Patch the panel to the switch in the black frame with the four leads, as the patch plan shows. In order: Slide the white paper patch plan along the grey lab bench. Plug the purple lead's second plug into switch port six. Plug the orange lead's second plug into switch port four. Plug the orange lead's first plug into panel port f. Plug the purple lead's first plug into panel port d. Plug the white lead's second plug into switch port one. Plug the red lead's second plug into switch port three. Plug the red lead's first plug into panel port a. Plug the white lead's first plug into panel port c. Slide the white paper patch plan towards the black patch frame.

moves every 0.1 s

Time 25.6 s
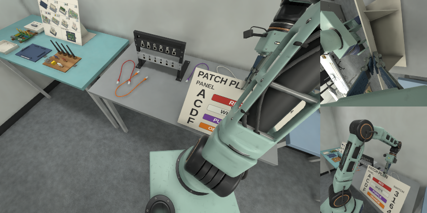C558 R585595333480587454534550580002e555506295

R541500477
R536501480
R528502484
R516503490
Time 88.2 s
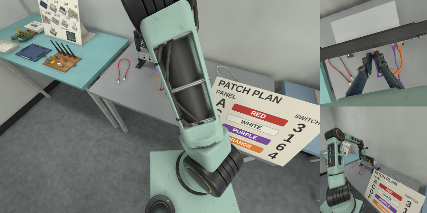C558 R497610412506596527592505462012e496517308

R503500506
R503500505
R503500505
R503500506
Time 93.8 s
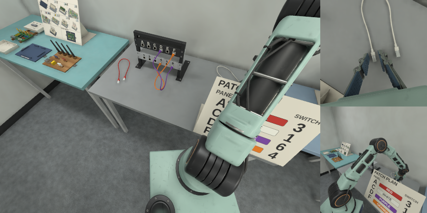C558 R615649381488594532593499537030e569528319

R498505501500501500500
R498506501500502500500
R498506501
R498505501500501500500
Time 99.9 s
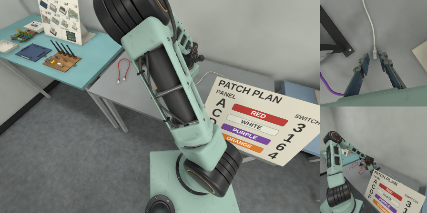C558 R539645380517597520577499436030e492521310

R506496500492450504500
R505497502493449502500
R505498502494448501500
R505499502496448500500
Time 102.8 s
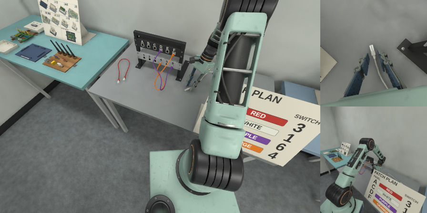C558 R545652384472594482446500584030e544531332

R499504499
R498504499
R497504498
R497503498
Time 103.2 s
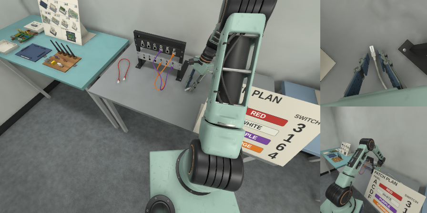C558 R544654383472594481445500583030e544531333

R500500500
hold
hold
hold
hold
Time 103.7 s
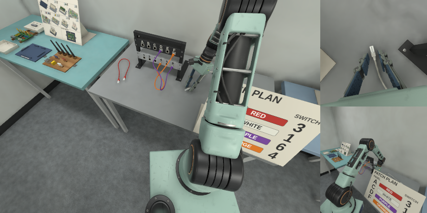C558 R544654383472594481445500583030e544531333

hold
R500500500500500500470
hold
hold
hold
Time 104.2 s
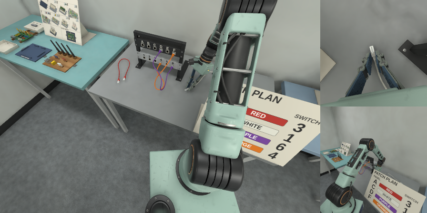C558 R544654383472594481445500583013e544531333

hold
hold
hold
hold
R499496499
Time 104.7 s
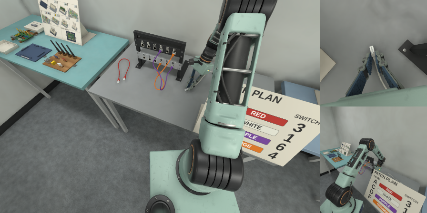C558 R544654383472594481445500583012e544531333

R496492496500501500500
R487488488500503500500
R479487479500506500500
R471487470500508500500
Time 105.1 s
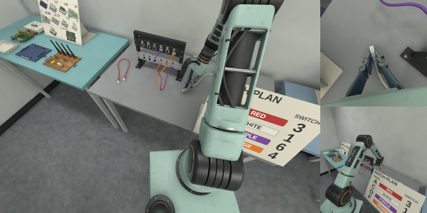C558 R537649377471594484451500587012e541525327

R466490463499509500500
R463494461499511500500
R461496462499512500500
R457497467499514501500
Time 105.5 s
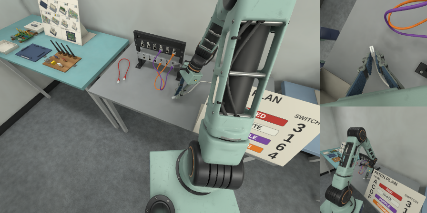C558 R521646360469594489467500594012e535513315

R453497475500517501500
R449497484500520500500e479487480
R448497493499524500500e477491483
R448497503500530501500e478494486
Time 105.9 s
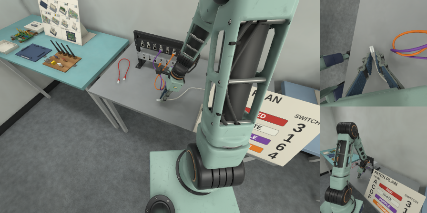C558 R499645354467594500500500600012e527507306

R448496512500535501500
R450495519500538500500
R451495525500539500500
R454493529501535501500
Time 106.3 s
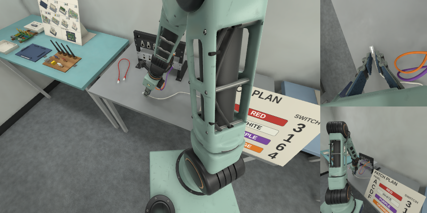C558 R477643363472595517553501585012e514507301

R457492534501531501500
R461491539501526501500
R465491542501522500500
R471490545501521500500
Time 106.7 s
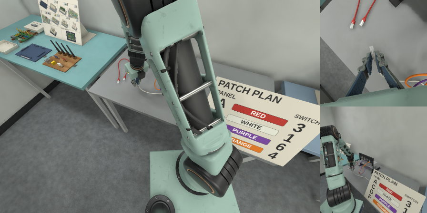C558 R461640380480594526580500560012e495513300

R476488547501521500500
R482485548501521501500e464527506
R488483547501522501500
R496483541504524501500
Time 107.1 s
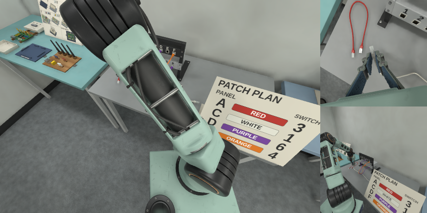C558 R454633401490594532595500530012e479524302

R506485533506526501500
R515488521509529501500
R522491514511530500500
R522495512511527499500
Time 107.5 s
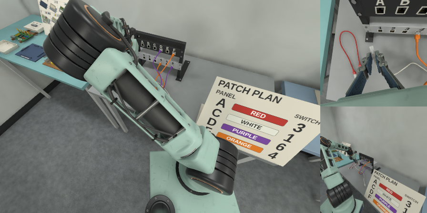C558 R461628410506589545599500488012e469531299

R519501513508520498500
R515508515505512499500
R511512516502505499500
R508510514501502500500
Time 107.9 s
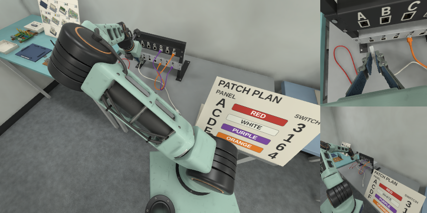C558 R467631416515586549596499472012e463539300

R505508509
hold
R500501501
hold
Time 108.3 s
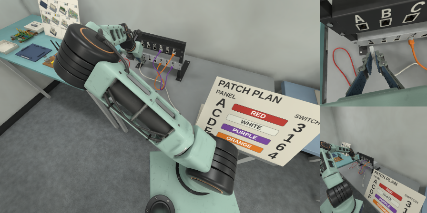C558 R467633418515586549596500472012e463541302

hold
hold
hold
R500501500501500499500
R501502502502500499500
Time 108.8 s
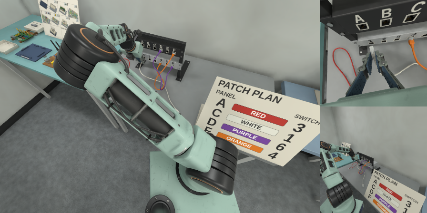C558 R467633418515586549596499472012e463541302

R501503503
R502502503501500500500
R502502503
R501502503
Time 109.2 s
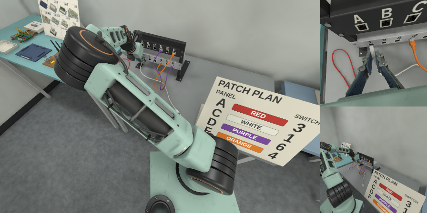C558 R468634419515585551596499472012e463542302

R501502503
R501501503
R501501503
R501502503
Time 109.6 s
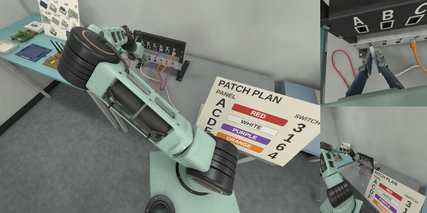C558 R468635421515585551596499472012e463543304

R501502503
R500500500
hold
hold
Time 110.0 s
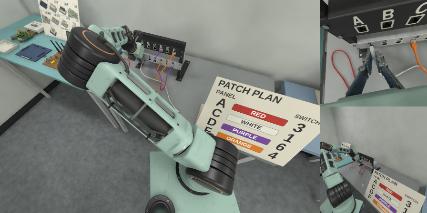C558 R468635421515585551596499472012e463543304

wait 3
R501500500
R502501500499501500500
R502500501496503501500
R500498503492506503500
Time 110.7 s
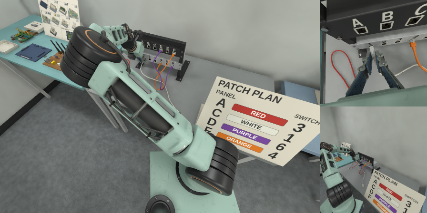C558 R469634421516587547595499469012e464543305

R500497505489508504500
R500497505490507504500
R500499503494504503500
R500500501498501501500
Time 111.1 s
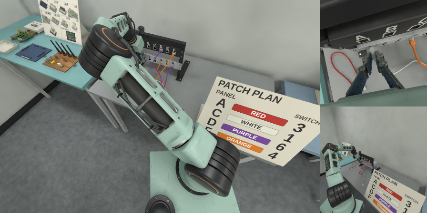C558 R468633422515592535592499461012e468546313

hold
hold
hold
hold
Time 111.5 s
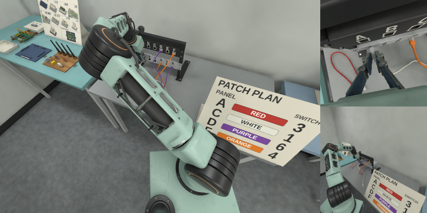C558 R468633422516592535592499461012e468547313

R500501499
hold
hold
R500500502495502502500
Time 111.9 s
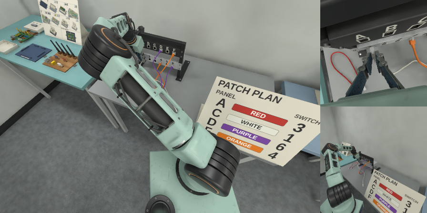C558 R468633422516593535592499461012e467546313

R501498504492504504500
R502499506494502503500
R503499506
R502500505
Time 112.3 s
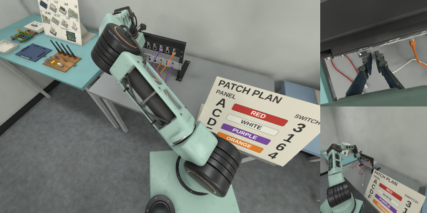C558 R469633424513595527591499459012e472549320

R502500505
R502500505
R503501505
R502501505501501500500
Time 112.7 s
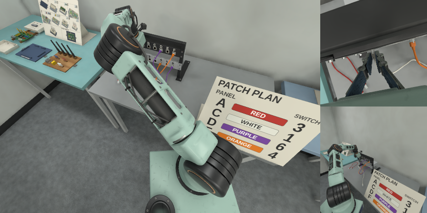C558 R469632425513595527591499459012e473550322

R502501504
R501501501
R499501498
R499501497
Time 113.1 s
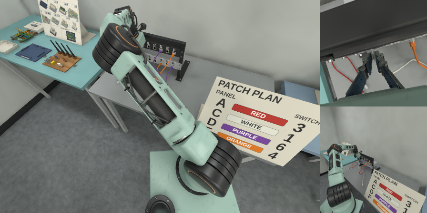C558 R469632425513595528591499459012e472549320

hold
hold
R500500500500500500500
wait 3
R500500499500500500518
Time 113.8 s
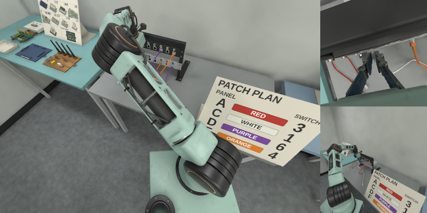C558 R469632425513595528591499459012e472549320

hold
hold
hold
R499498499
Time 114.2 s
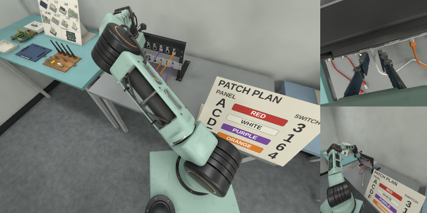C558 R469632425513595528591499459030e472549320

R498495496
R496491491500503500500
R496485486500508500500
R497483483500517500500
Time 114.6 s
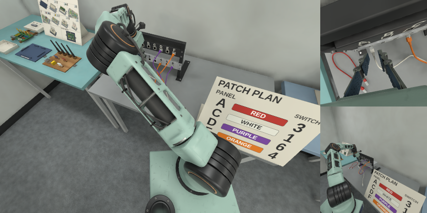C558 R468629421515595527589499454030e470546316

R500485480500529500500
R502489477500540500500
R504491476500546499500
R505491475500549499500
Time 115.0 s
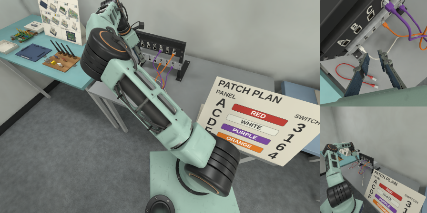C558 R468623411527595516552500415030e467549314

R505492475500550499500e500518512
R505492475500550499500e504516515
R504493475500550499500e509511516
R504493475500550500500e510506515
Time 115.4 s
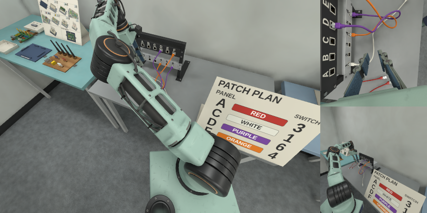C558 R470619400532594493479500402030e468555319

R504492475499550500500
R504492476499550500500
R503492477499547500500
R503493480499540499500
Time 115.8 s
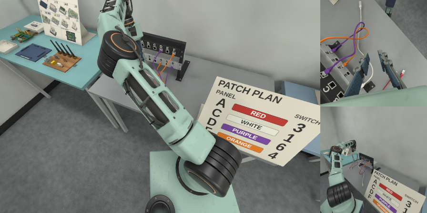C558 R472615390520594473419500441030e471553322

R502495485499530499500
R501497491500519500500
R500499497500508500500
R500500499
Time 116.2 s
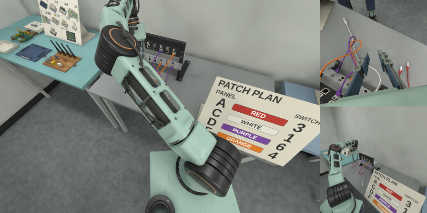C558 R472614385511594468405500469030e471550321

hold
hold
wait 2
R501500501
hold
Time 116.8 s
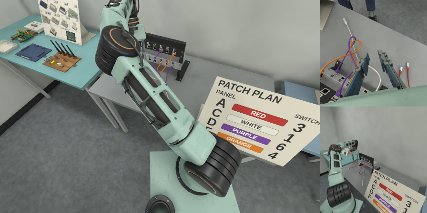C558 R472614385511594467405500468030e472550321

hold
hold
hold
B500503498
B500507496
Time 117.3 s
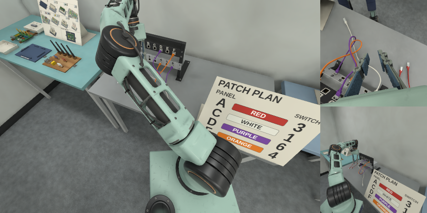C558 R472614385511594467405500468030e472550321

B500511495
B499515493
B499519491
B499522490
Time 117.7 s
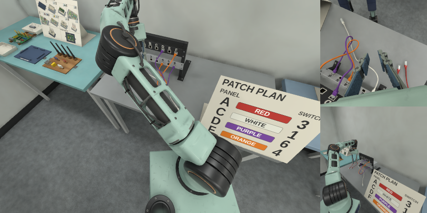C558 R472614385511594467405500468030e473550321

B500525488
B500529486
B499531485
B499533485
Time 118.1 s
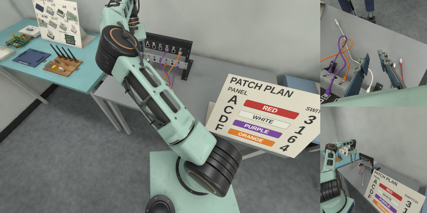C558 R472614385511594467405500468030e473550321

B499535484
B499536483
B499537482
B499538482
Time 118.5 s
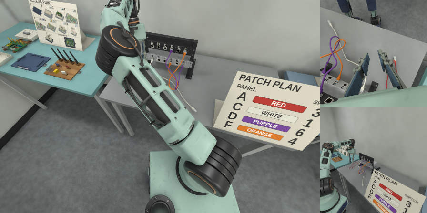C558 R472614385511594467405500468030e473550321

B499539482
B499539482
B499538482
B499536482
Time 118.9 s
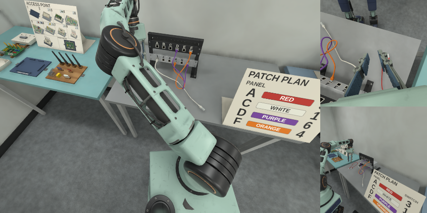C558 R472614385511594467405500468030e473550321

B499534483
B499532484
B499530486
B499528487
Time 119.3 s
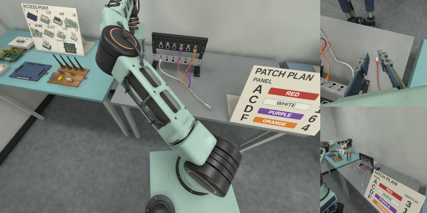C558 R472614385511594467405500468030e473550321

B500525488
B500522490
B499518492
B499514493
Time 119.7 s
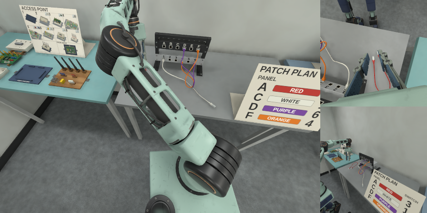C558 R472614385511594467405500468030e472550321

B500509495
B500506497
hold
hold
